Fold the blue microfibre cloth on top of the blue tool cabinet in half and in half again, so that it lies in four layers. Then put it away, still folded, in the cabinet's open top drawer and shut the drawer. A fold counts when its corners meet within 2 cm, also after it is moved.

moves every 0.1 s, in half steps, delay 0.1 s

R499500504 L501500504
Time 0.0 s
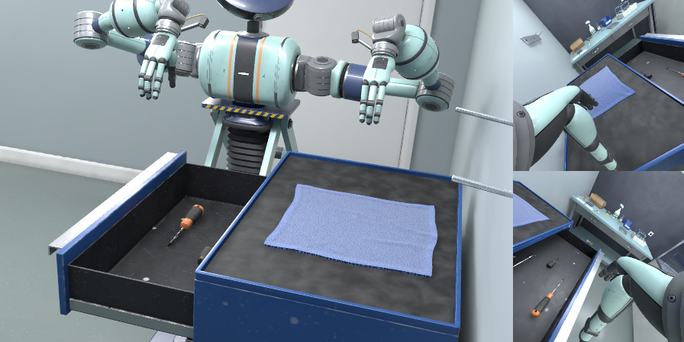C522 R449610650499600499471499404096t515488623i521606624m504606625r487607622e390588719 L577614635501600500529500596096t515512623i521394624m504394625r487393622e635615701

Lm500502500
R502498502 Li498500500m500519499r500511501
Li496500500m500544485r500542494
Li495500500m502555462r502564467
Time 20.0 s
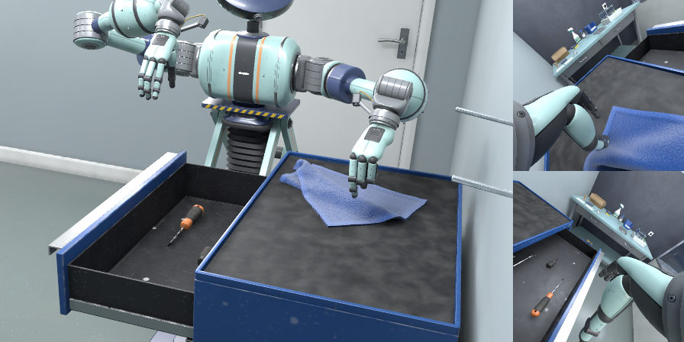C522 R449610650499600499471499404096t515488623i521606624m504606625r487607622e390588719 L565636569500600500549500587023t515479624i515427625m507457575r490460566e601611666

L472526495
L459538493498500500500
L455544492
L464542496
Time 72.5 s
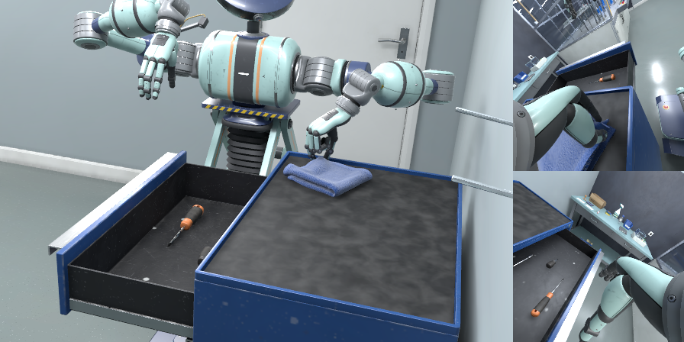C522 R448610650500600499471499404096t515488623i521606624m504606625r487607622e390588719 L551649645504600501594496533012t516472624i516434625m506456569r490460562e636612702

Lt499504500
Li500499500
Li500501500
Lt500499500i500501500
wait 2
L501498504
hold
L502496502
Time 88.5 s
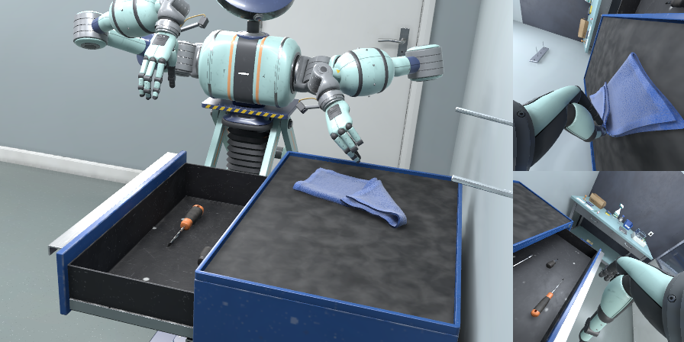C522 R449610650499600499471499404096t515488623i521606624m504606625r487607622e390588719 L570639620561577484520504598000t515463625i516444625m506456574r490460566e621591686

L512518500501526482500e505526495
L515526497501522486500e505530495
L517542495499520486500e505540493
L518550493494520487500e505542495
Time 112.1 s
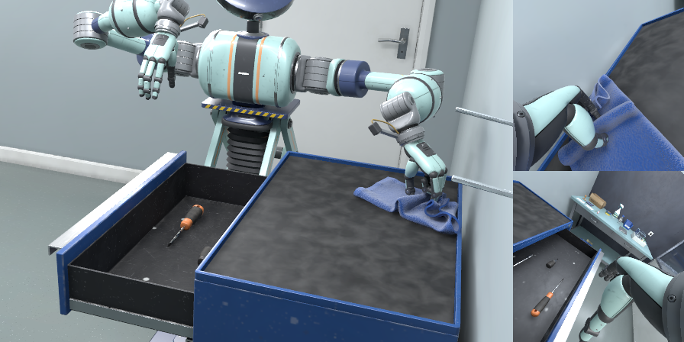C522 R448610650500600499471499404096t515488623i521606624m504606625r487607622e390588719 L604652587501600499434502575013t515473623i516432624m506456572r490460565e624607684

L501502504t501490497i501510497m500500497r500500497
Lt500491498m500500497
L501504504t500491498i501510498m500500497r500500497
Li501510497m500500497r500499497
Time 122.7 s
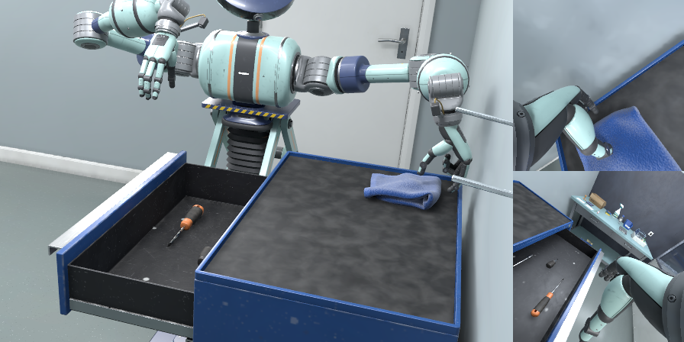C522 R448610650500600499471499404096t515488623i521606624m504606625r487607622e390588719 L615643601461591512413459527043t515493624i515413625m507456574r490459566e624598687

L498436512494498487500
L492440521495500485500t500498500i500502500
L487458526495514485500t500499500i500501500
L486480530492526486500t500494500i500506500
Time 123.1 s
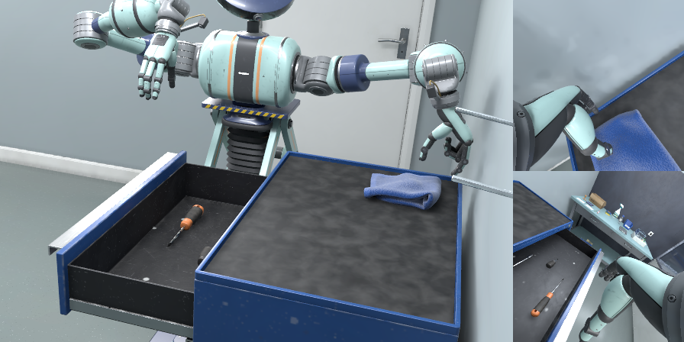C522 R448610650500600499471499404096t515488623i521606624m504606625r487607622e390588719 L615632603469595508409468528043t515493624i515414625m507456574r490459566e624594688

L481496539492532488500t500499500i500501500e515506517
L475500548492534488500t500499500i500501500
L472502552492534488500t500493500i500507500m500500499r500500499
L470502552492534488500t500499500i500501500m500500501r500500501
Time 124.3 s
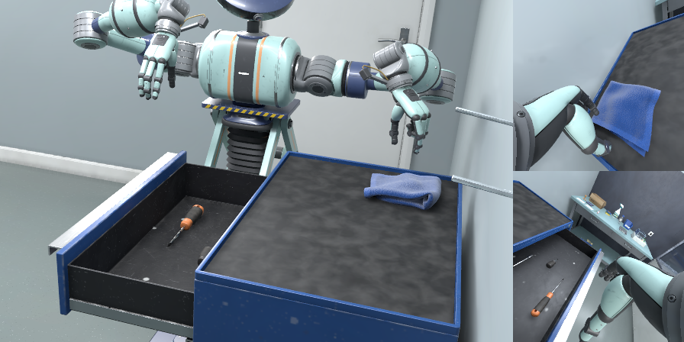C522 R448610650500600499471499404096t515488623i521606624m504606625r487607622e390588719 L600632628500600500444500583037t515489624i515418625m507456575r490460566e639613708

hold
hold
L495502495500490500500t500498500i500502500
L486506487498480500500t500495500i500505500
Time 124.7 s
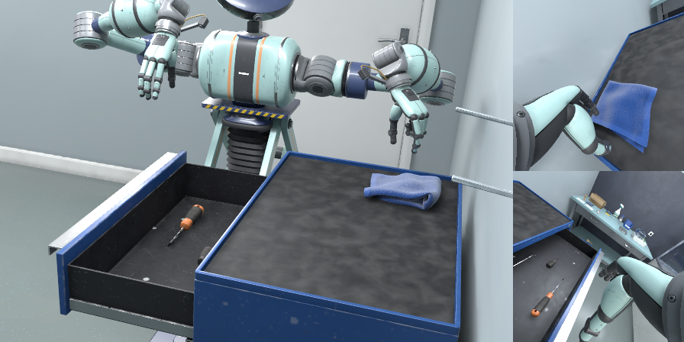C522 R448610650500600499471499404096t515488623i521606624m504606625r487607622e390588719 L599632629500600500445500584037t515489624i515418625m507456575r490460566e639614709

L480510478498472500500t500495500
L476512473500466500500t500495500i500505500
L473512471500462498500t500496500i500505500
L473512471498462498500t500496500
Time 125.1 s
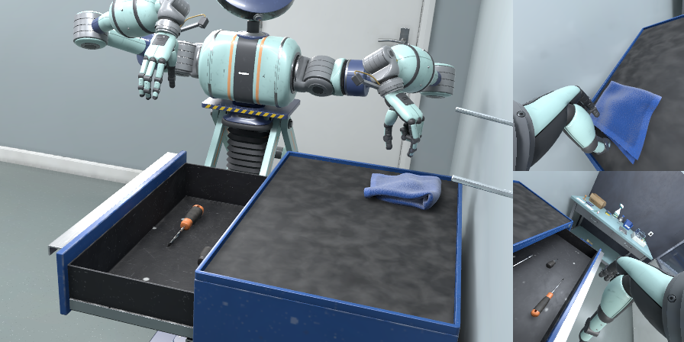C522 R449610650499600499471499404096t515488623i521606624m504606625r487607622e390588719 L596634624500600500430500572029t515484624i515423625m507456575r490460566e635606702

L474512473498462500500t500499500e442438437
L474512473498462500500t500493499i501508499m500500498r500500498e438446436
L476512473498464500500t500499500i500501500m499500500r500501500e434458435
L478516476500466500500i500499500
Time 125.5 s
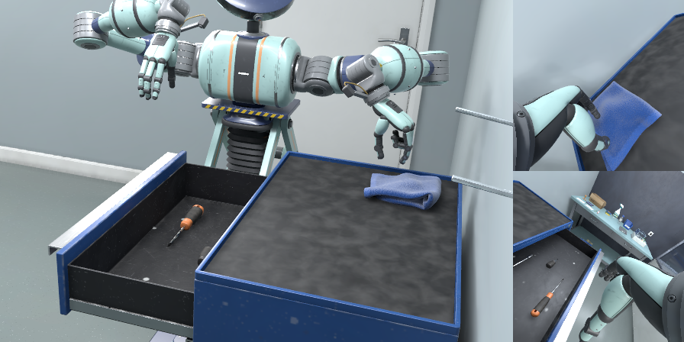C522 R448610650499600499471499404096t515488623i521606624m504606625r487607622e390588719 L590637617501600499413501550023t515480624i515428625m507456574r490459566e626595692

L483518483500472500500m500500501r500500501
L488520488498480500500
L493532493498490500500
L496540497
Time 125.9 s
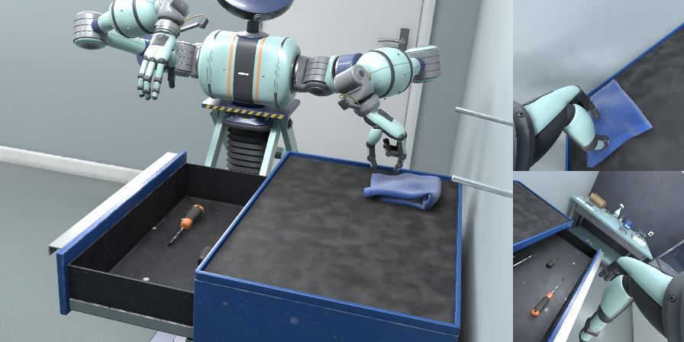C522 R448610650500600499471499404096t515488623i521606624m504606625r487607622e390588719 L586642612502600499404502529023t515480624i515427625m506456574r490460566e618592683

L500544502
L501540504
L502524502
hold
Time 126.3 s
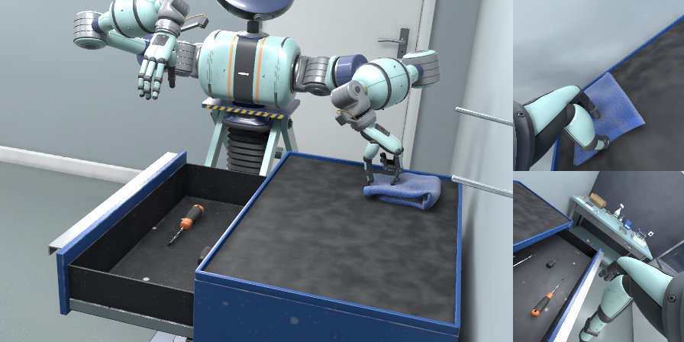C522 R449610650499600499471499404096t515488623i521606624m504606625r487607622e390588719 L585651611502600499404502529023t515480624i515427625m506456574r490460566e618595682

L501500504
hold
Lt500498500i500501500
L499500504
L495500505t500493499i500506499m500500499r500500499
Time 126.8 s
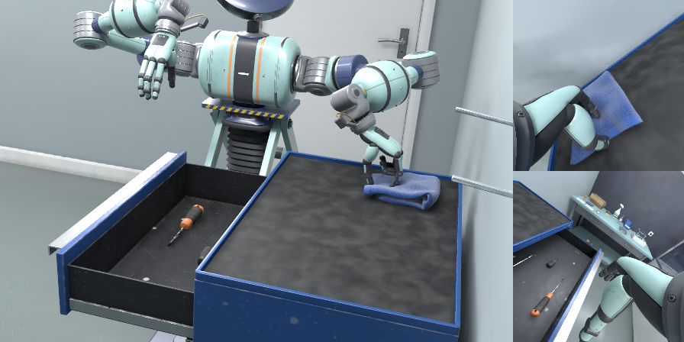C522 R448610650500600499471499404096t515488623i521606624m504606625r487607622e390588719 L585651611502600499404502529023t515480624i515427625m506456574r490460566e618595682

L493502507t501488498i501511498m500500497r500500497
L495500507t501486497i502515497
L495500505t501489497m500500497r500500497
L493500505t500492498i501509498m500500497r500500497
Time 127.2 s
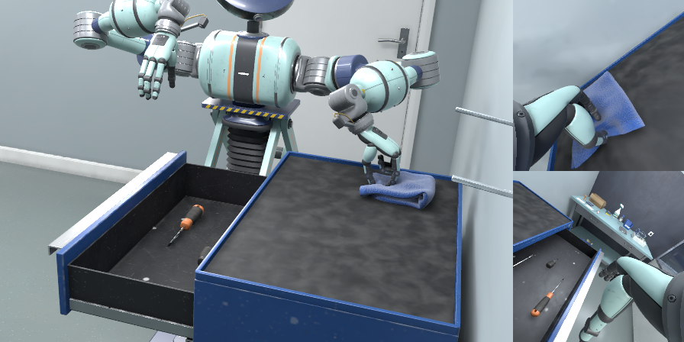C522 R448610650500600499471499404096t515488623i521606624m504606625r487607622e390588719 L584651612502600499404502529008t516469623i516435624m506456572r490460564e617595681

L493502505t500495499i500506499m500500497
L493500507t500496500m500500497r500500497
L495500507t500495499i500506499m500500497r500500497
L495502505t500494499i501507499m500500497
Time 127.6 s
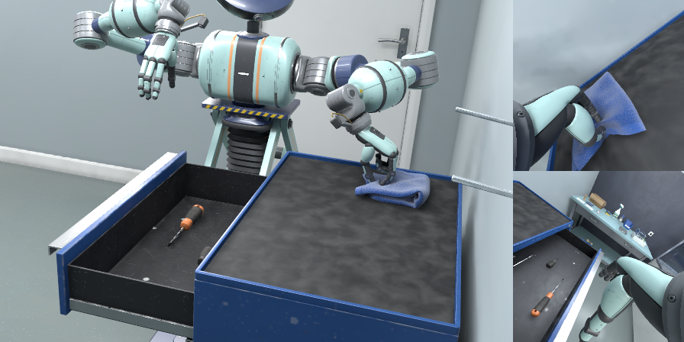C522 R448610650500600499471499404096t515488623i521606624m504606625r487607622e390588719 L582651612502600499404502529000t516463622i516441623m507456568r490460560e617595681

L495502505i501507498m500500497r500499497
L495500505t500493499i501508498m500500497
Lt500492498m500499498
Li501509498m500499498r500499499
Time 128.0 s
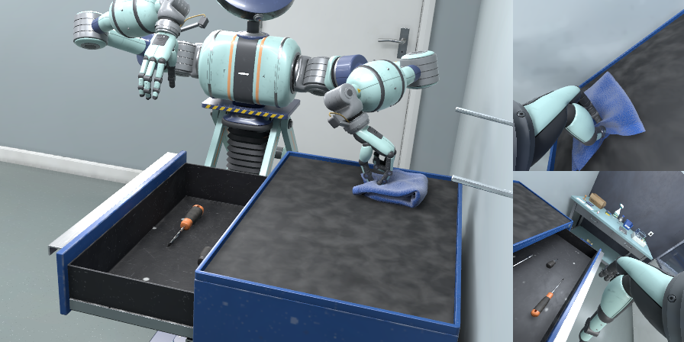C522 R448610650499600499471499404096t515488623i521606624m504606625r487607622e390588719 L582651613502600499404502529000t516462622i516442624m507456565r490459557e616595680

L499502504t501492497i502510497
Lr500498499
Lt501491497
L500490502
L495472503i501510496
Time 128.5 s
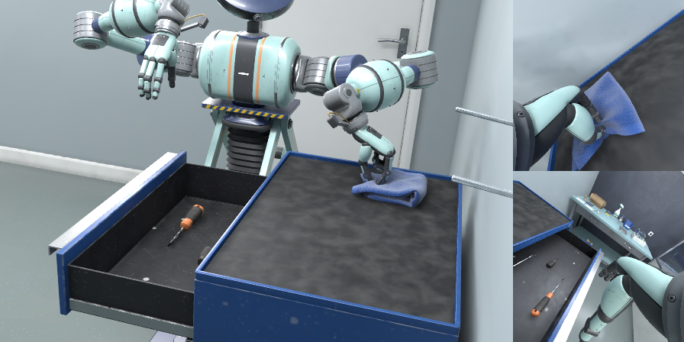C522 R448610650500600499471499404096t515488623i521606624m504606625r487607622e390588719 L581651613502600499404502529000t516461622i517443624m507455563r490457556e616595680

L491456504
L488446508
L480446511502500500500
L467454514
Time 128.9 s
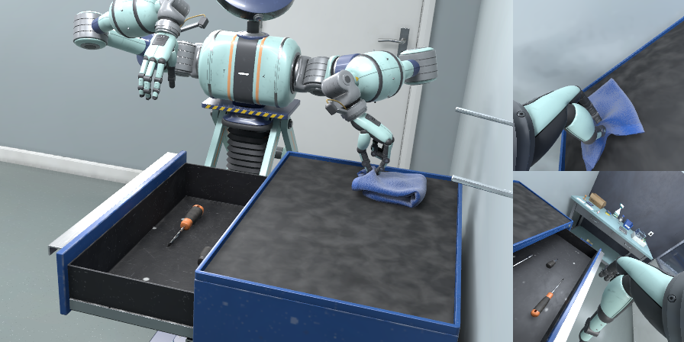C522 R448610650500600499471499404096t515488623i521606624m504606625r487607622e390588719 L579642614501600499404502529000t516461622i516443624m507455563r490457556e615592680

L454464516e456472476
L446474519e452474473
L441484522e446472472
L441492522e443468476
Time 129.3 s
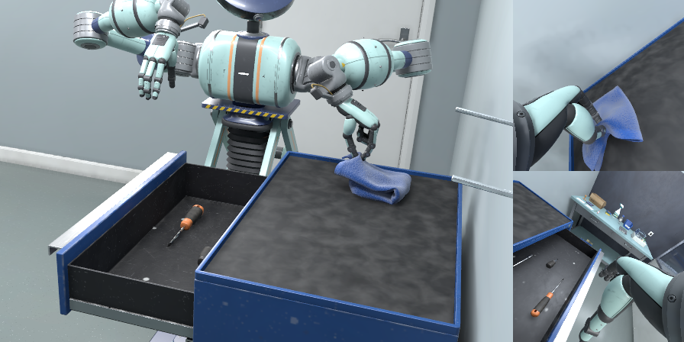C522 R448610650499600499471499404096t515488623i521606624m504606625r487607622e390588719 L569636616502600500404501529000t516461622i516443624m507455563r490457556e610587678

L443500522500500502500e443474476
L447506521e448488472
L450510519e448496470
L450514519e446498470
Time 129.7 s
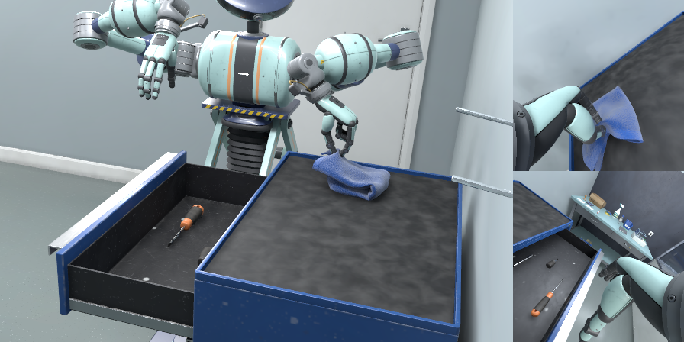C522 R448610650500600499471499404096t515488623i521606624m504606625r487607622e390588719 L557636620501600500404501529000t516461622i516443624m507455563r490457556e602581675

L450516517e446496472
L454514516e445486478
L467510514e450486483
L484502509e466494488
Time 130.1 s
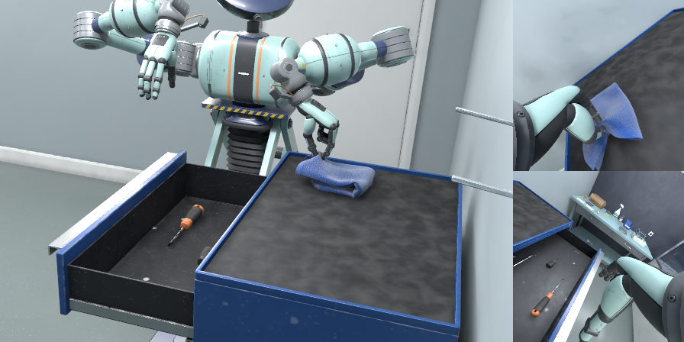C522 R448610650499600499471499404096t515488623i521606624m504606625r487607622e390588719 L547640623501600500404501529000t516461622i516443624m507455563r490457556e594579672

hold
hold
hold
hold
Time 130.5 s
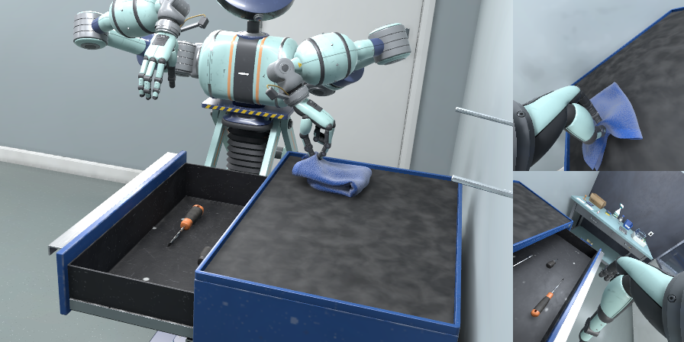C522 R449610650499600499471499404096t515488623i521606624m504606625r487607622e390588719 L546640624501600500404501529000t516461622i516443624m507455563r490457556e592577672

L506476501
L512450500
L518430499498500500500
L520420500e485466516
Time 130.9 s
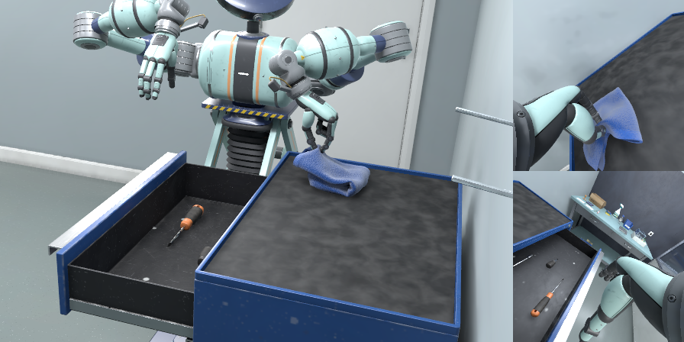C522 R448610650500600499471499404096t515488623i521606624m504606625r487607622e390588719 L547633623501600500404501529000t516461622i516443624m507455563r490457556e593576673

L518416499e478456520
L512412500e475462516
L508414501e472474507
L506414503e464466510
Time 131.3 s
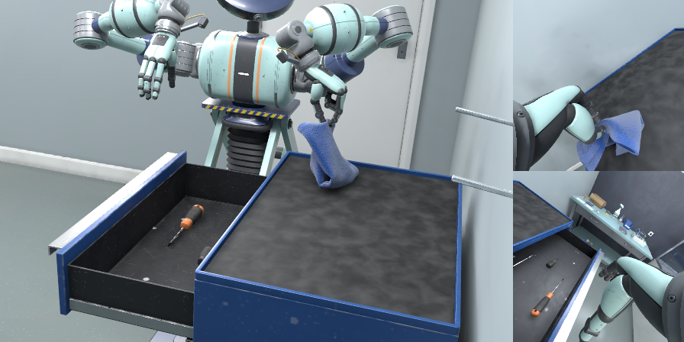C522 R448610650500600499471499404096t515488623i521606624m504606625r487607622e390588719 L550616622501600499404501529000t516461622i516443624m507455563r490457556e594568680

L499420504e457460513
L495424505e454466508
L490426508e453472504
L488428508e446472507
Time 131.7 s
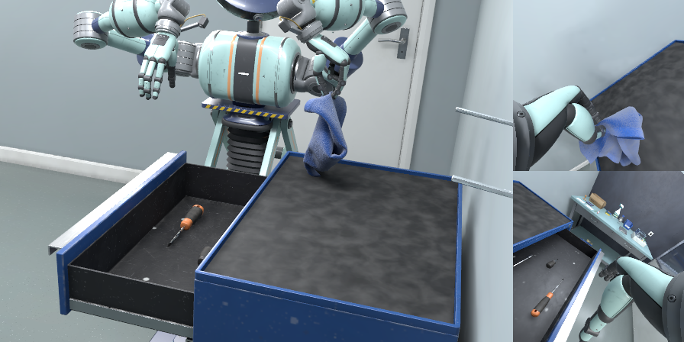C522 R448610650499600499471499404096t515488623i521606624m504606625r487607622e390588719 L549597622501600500404501530000t516461622i516443624m507455563r490457556e588558686

L486430510e439468509
L484430511e435468511
L482428511e431468512
L482430509e429474510
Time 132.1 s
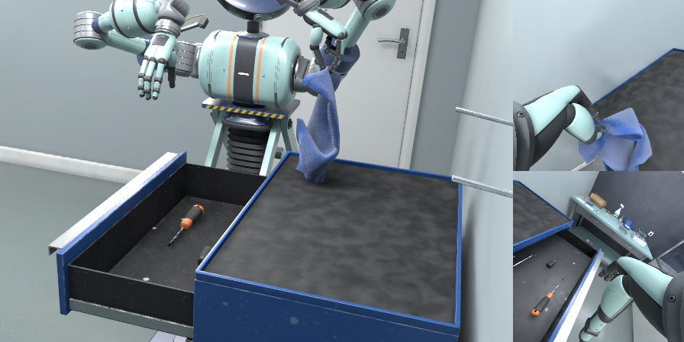C522 R449610650499600499471499404096t515488623i521606624m504606625r487607622e390588719 L546584623501600500404501530000t516461622i516443624m507455563r490457556e582551691

L486438510498500502500e432482506
L488450508e439488501
L495470507e453498492
hold
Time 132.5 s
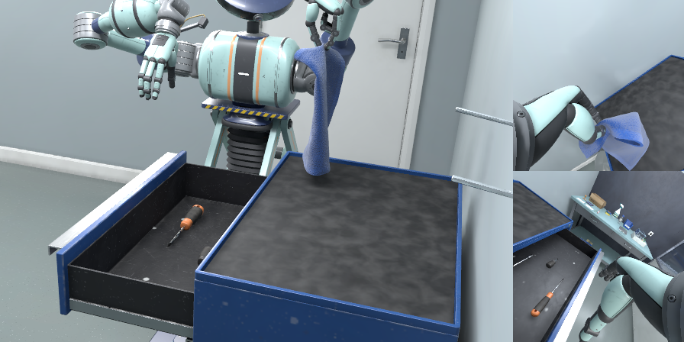C522 R448610650500600499471499404096t515488623i521606624m504606625r487607622e390588719 L543572624500600499404501530000t516461622i516443624m507455563r490457556e571544697

hold
hold
hold
hold
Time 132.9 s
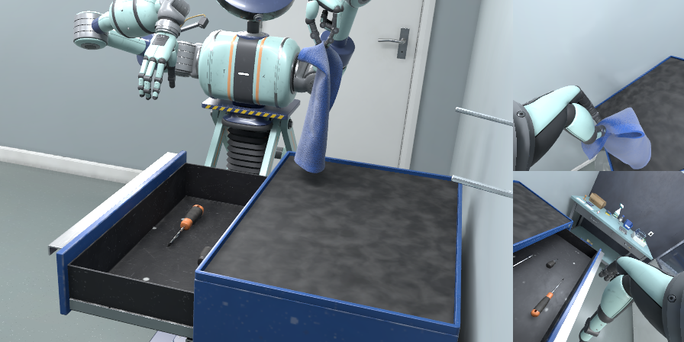C522 R449610650499600499471499404096t515488623i521606624m504606625r487607622e390588719 L543572624500600499404501530000t516461622i516443624m507455563r490457556e571544697

hold
hold
hold
hold
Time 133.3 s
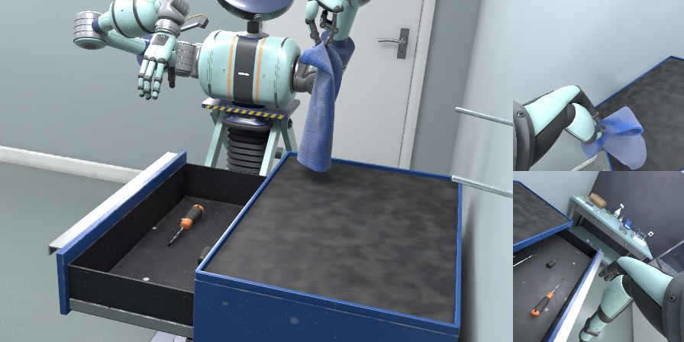C522 R448610650500600499471499404096t515488623i521606624m504606625r487607622e390588719 L543572624500600499404501530000t516461622i516443624m507455563r490457556e571544697

hold
hold
hold
hold
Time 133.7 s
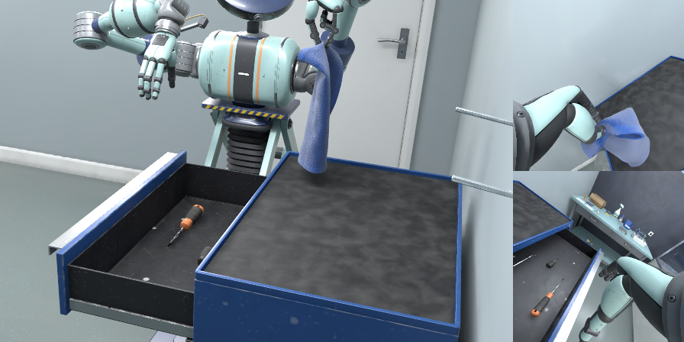C522 R448610650500600499471499404096t515488623i521606624m504606625r487607622e390588719 L543572624500600499404501530000t516461622i516443624m507455563r490457556e571544697

hold
hold
hold
hold
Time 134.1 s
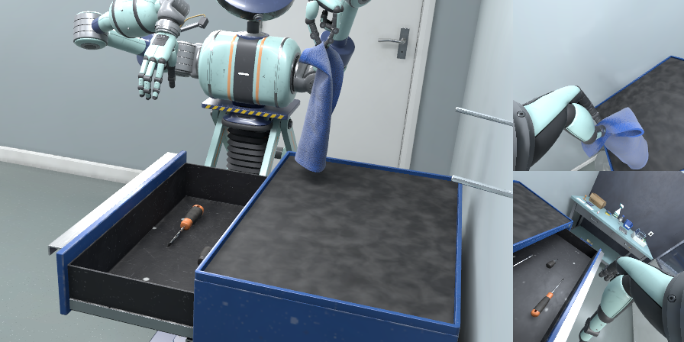C522 R448610650500600499471499404096t515488623i521606624m504606625r487607622e390588719 L543572624500600499404501530000t516461622i516443624m507455563r490457556e571544697

hold
hold
hold
hold
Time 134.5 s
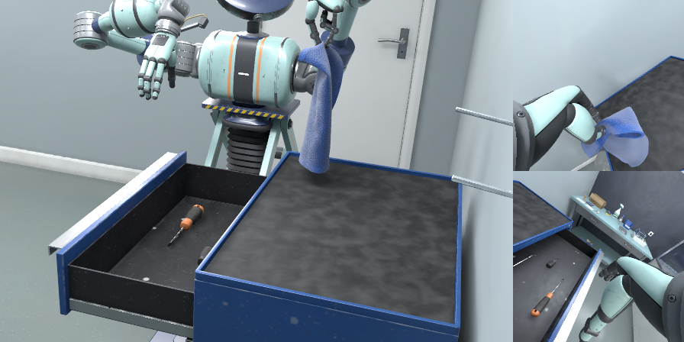C522 R448610650500600499471499404096t515488623i521606624m504606625r487607622e390588719 L543572624500600499404501530000t516461622i516443624m507455563r490457556e571544697

hold
hold
hold
hold
